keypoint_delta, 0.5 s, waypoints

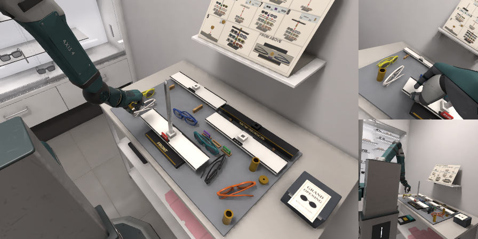R -200 567 620, -8 98 20, 76 -7 65, 4, tips 15 33 124, 16 61 126, 7 43 74. Base. Camera 712, -2 71 70, 100 3 0

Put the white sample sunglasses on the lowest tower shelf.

R500500500504500503497500497t500499500i500500500m500500500 B630500501
